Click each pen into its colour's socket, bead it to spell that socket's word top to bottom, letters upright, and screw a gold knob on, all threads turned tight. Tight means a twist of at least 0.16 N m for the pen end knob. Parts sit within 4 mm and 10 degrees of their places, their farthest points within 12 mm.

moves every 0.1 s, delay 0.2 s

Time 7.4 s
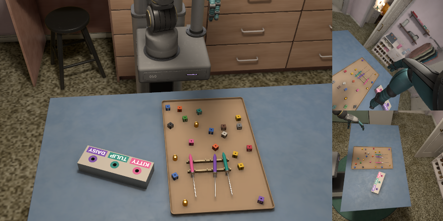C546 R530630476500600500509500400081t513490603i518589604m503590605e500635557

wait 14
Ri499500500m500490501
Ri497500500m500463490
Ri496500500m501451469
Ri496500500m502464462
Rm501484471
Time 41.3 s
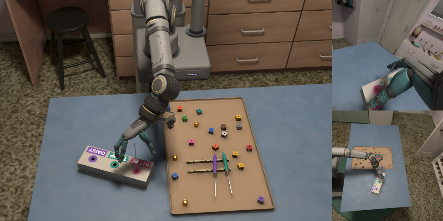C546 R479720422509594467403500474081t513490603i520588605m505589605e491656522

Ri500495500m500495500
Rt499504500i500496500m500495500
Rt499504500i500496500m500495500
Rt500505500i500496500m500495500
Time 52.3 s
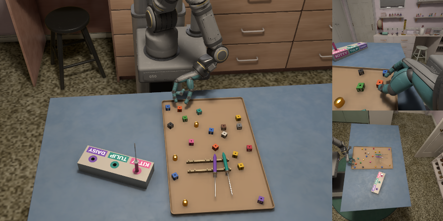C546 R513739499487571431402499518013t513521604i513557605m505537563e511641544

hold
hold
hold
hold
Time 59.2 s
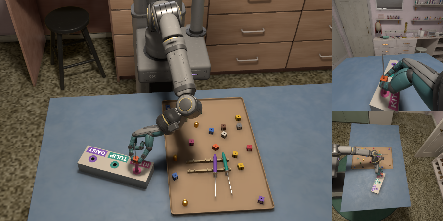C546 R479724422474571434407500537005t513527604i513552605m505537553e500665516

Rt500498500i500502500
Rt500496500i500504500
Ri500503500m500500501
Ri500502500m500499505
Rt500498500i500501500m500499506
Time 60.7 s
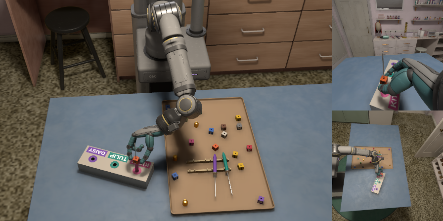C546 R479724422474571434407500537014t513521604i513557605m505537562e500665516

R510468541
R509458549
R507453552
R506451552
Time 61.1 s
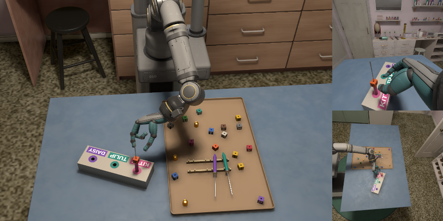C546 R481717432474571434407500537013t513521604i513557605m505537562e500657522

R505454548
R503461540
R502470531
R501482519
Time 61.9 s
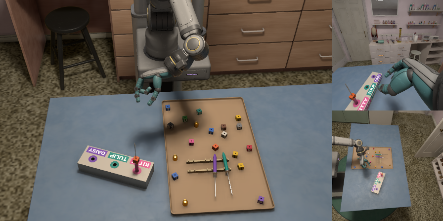C546 R484695454474571434407500537013t513521604i513557605m505537562e498638546

R500501498
R501499492499497501500
R504495481497490503500
R508490466495482505500
R515484450493473508500
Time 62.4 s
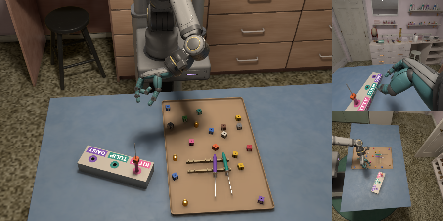C546 R484695453474570434407499536013t513521604i513557605m505537562e498639546

R524478437492464512500
R536474429492455518500
R550472427493447524500
R564474431496440530500e505508486
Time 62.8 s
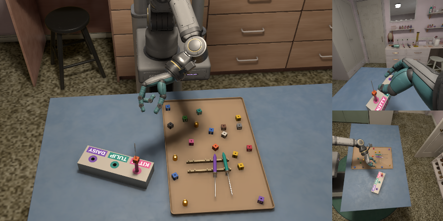C546 R490689437489564424401492507013t513521604i513557605m505537562e498640544

R576482440499435536500
R583494455503432542500
R584512472507431548500
R576531491511432552500
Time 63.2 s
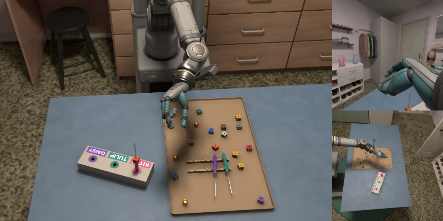C546 R511681416519562424422462450013t513521604i513557605m505537563e499642539

R558549505516435553500
R528565512521444544500e497519476
R491574511527458526500e483526469
R459574509532474507500e466533465
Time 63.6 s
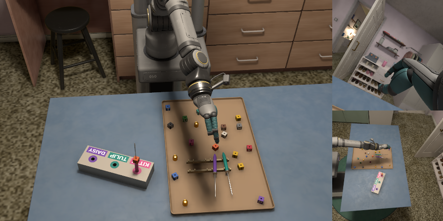C546 R534690413526583450502448414013t513521604i513557605m505537563e501647533

R439566509534486494500e457536467
R433554512532493488500e454536474
R435541515527496487500e457533481
R443530516522498488500e462528488
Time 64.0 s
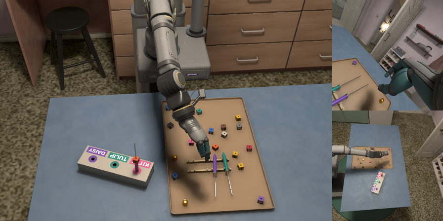C546 R524712417526596488534479408013t513521604i513557605m505537563e494656522

R455521515516499491500e470521493
R469513511511499493500
R482508507
R492504503503500498500
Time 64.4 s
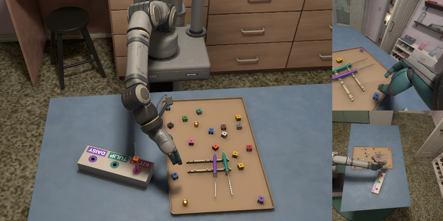C546 R507721422537592511535497406013t513521604i513557605m505537563e481665517

hold
hold
hold
hold
hold
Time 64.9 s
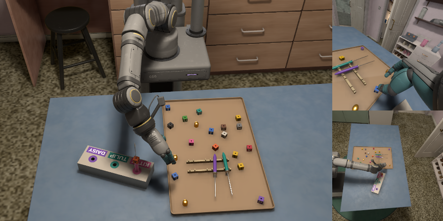C546 R504723423540591515535500406013t513521604i513557605m505537563e478668516

hold
R500501501
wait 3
R500508499
R500515497
R499525495
R499530494
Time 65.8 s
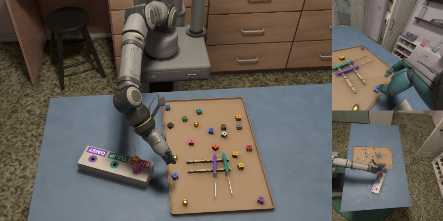C546 R504723423540591515535500406013t513521604i513557605m505537563e478668516

R499530495
R499526496
R499517497
hold
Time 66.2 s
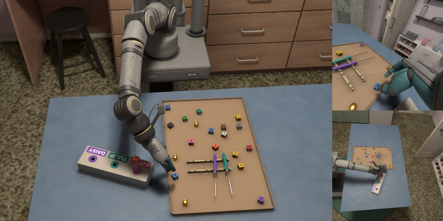C546 R504731422540591515535500406013t513521604i513557605m505537563e478673514

hold
hold
hold
R503507501
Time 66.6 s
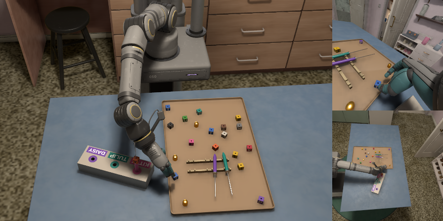C546 R504735421540591515535500406013t513521604i513557605m505537563e478675513

R506512501
R508519501
R508522501
R506522501500501500500
R504519501
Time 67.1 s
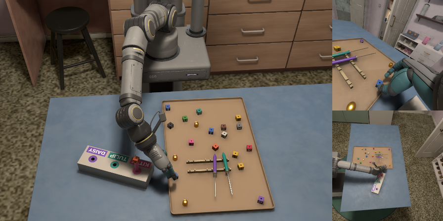C546 R505737421540591515535500406013t513521604i513557605m505537563e478676513

R502513501
hold
hold
hold
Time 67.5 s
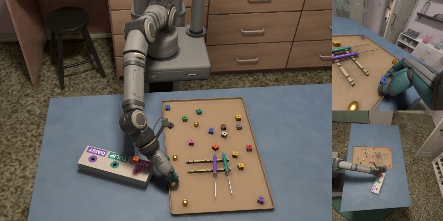C546 R507743421540591515534500406013t513521604i513557605m505537563e478678512

Rt500502500i500498500
Rt500504500i500496500
Rt500504500i500496500
Rt500504500i500496500
Rt499504500i500495500
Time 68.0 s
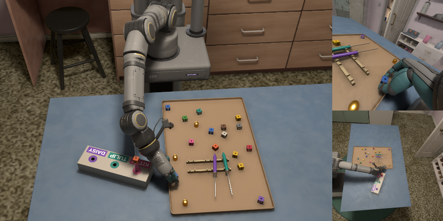C546 R507744421540591514534500406010t513523604i513555605m505537563e478678512

Rt499504500
Rt499500500i500499500
Rt500505498i501495498m500500499
Rt501510496i502490496m500500497
Rt501514495i502487495
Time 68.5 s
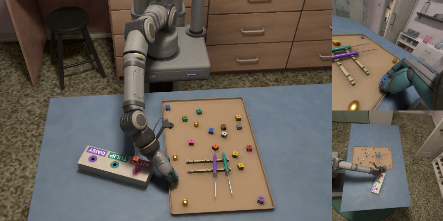C546 R507744421540591514534500406006t513526605i513552606m505537563e478678512

Rt501509498i501492498m500500497
Rt500504499i500496499m500500497
R499500500
R499493500m500500497
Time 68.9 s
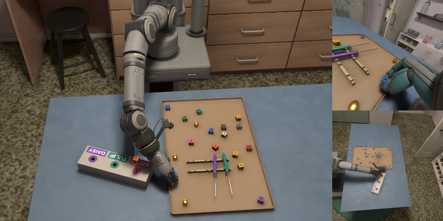C546 R507744421540591514534500406004t513527604i513551605m505537560e478678512

R497483500500502500500t500505499
R492469500500505500500
R486458501500509500500
R478449501500514500500
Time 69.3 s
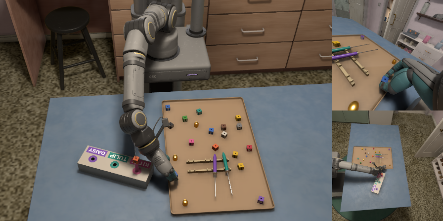C546 R507742421540591514534500406005t513526604i513551605m506537556e478677512

R471445502500517500500
R465444502500520500500
R462445503500522500500
R460446502500523500500
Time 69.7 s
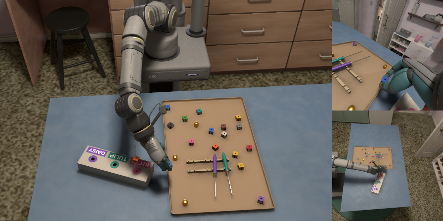C546 R501728421541591509521500402005t513526604i513551605m506537556e478667517

R460447502500523500500
R461452502500522500500
R465460502500520500500
R473475502500516500500
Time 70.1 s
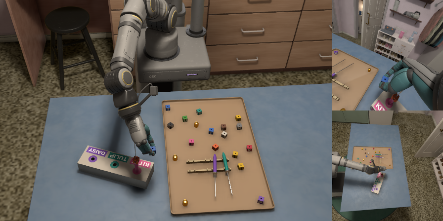C546 R487708421542591498494500400005t513526604i513551605m506537556e479655526

R481490501500512500500
R489499501
hold
hold
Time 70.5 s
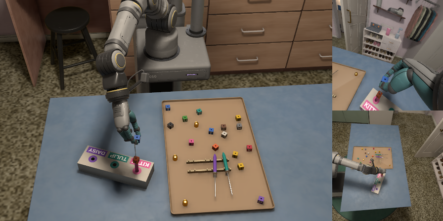C546 R479700421542590491478500402005t513526604i513551605m506537556e480652528

R499502500
hold
hold
hold
R500502500500501500500
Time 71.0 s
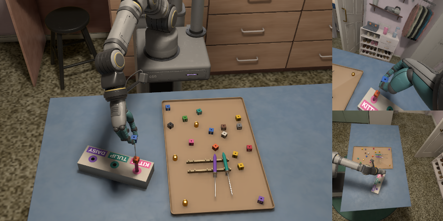C546 R478700421541591490475500403005t513526604i513551605m506537556e480652528

R500503500500503500500
R500504500500504500500
R500504500500504500500
R500504500500504500500
R501503500500504500500
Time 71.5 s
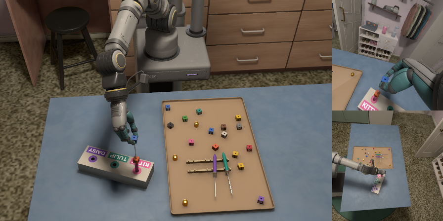C546 R478701421541591489473500404005t513526604i513551605m506537556e481652528

R501503500500504500500
R501503499500504500500
R500506500500504500500
R500510500
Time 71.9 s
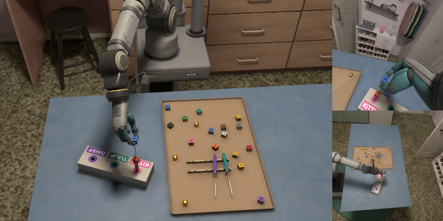C546 R478701421540591487469500405005t513526604i513551605m506537556e482651529

R500516500
R500521500
R500531500
R499538500
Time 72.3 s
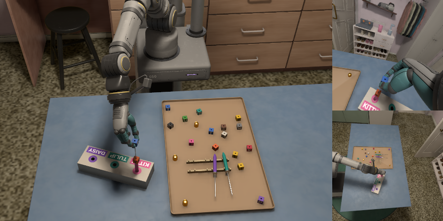C546 R478704421540591486466500406005t513526604i513551605m506537556e482651529

R500539500
R500535500
R500524500
R500514500
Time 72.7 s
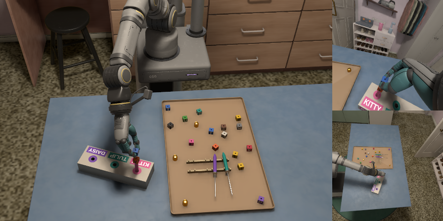C546 R478715421540591486466500406005t513526604i513551605m506537556e481653527

hold
hold
hold
hold
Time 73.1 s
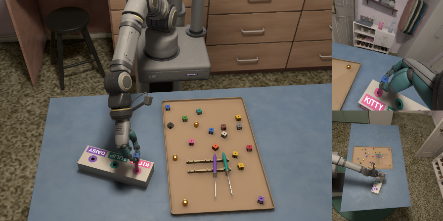C546 R478719421540591486466500406005t513526604i513551605m506537555e480654526

Rt501504499i501497499m500500499
Rt500501500i500499500m500500499
Rt500499500i500501500m500500501
Rt500498500m500500501
Rt500498500i500502500
Rt500497500i500502500
Rt500497500i500504500
Ri500504500m500499502
Rm500500504
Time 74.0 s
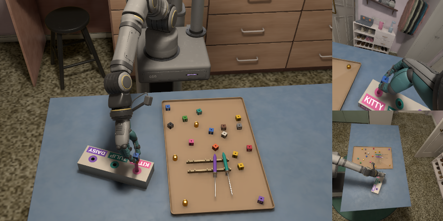C546 R478719421540591486466500406010t513523604i513554605m506537556e480654526

Rt500499500m500500504
Rm500500504
Rm500500502
Rm500500502
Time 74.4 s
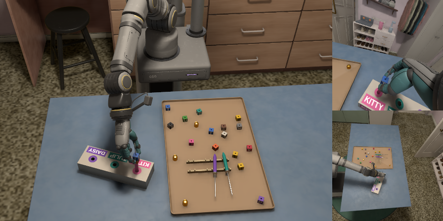C546 R478719421540591486466500406013t513521604i513557605m506536561e480654526

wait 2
R493497504
R487492508
R482484518
R482477527
R489473535
